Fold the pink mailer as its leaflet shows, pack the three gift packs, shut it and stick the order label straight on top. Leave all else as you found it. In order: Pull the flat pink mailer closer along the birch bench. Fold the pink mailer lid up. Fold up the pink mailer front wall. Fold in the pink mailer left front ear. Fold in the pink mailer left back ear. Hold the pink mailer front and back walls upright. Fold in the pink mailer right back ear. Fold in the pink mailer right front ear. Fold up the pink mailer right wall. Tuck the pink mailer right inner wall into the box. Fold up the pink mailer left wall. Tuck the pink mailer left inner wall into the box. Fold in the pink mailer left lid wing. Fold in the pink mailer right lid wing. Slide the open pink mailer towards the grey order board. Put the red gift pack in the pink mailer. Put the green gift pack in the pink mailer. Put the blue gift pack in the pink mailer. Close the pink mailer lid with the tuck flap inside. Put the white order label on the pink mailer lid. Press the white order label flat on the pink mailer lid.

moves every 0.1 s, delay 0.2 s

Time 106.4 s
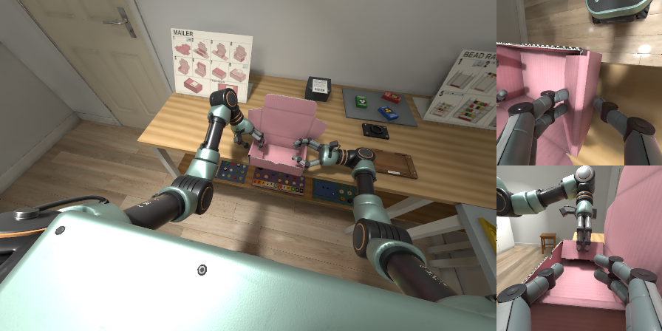C557 R550634354403507522521489597041t500470645i512528647m488528646e583612268 L509643366541591491412542523035t500529647i512478647m488476648e467611297 E513557

L500504500m500504499
Lt500497499i500502499m500504499
Lt500494498i500504498m500505498
Lt500492497i500506498m500506498
Lt500493498i500505499
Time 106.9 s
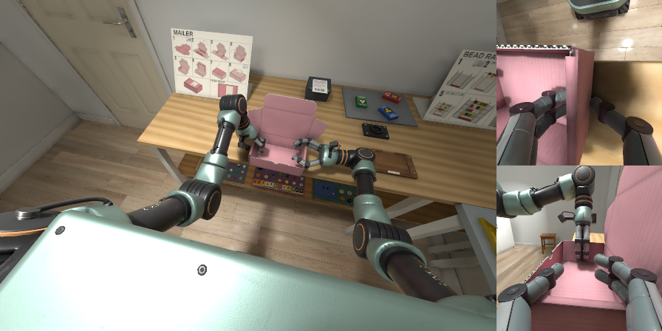C557 R550634354403507522521489597042t500470645i512528647m488529646e583612268 L510647366534594495410534527026t500522646i512480647m488480647e469611295 E513557

hold
Li500502500
L501499500t500497499i500501500m500501500
Lt500498500i500499500m500499500
Lt500499500
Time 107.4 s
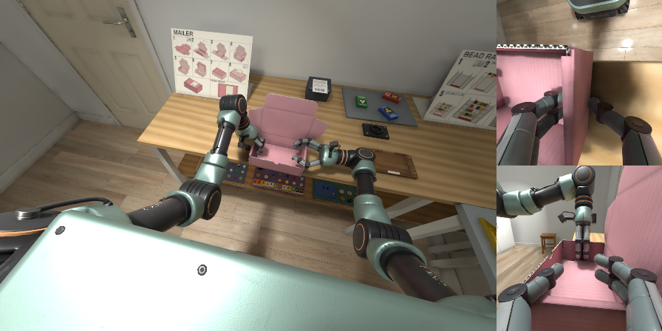C557 R551634354403507522521489597042t500470646i512528647m488529646e583612268 L510647366534594495410534527019t500520645i512483646m488483646e469611295 E513557

Rm500499501 Lt500499500i500498500m500499500
Lt500499500m500499500
Lt500499500
hold
Li500501500
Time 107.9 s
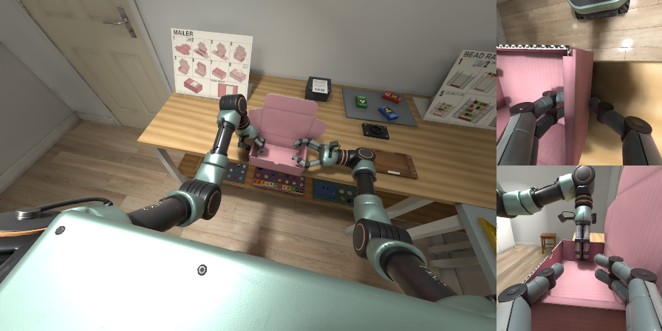C557 R550634354403507522521489597042t500470646i512528647m488530647e583612268 L510647366534594495410534527023t500521645i512480646m488481646e469611295 E513557

Rm500498499 L500500501t500493498i500505499m500504499
L499501501t500485494i500511497m500511497
L498502501t500476489i500518493m500518493
L499502501t500476488i500518493m500518493
L499501501t500477489i500517493m500517493
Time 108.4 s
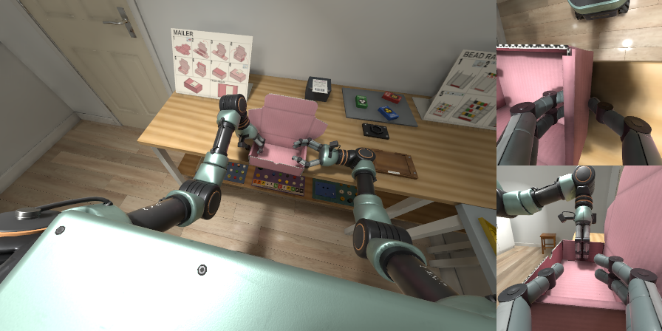C557 R550634354403507522521489597042t500470646i512528647m488529647e583612268 L509647366534594495410534527016t500518644i512484646m488484645e469611295 E513557

L499501501m500516494
L499501501
Li500515494
hold
hold
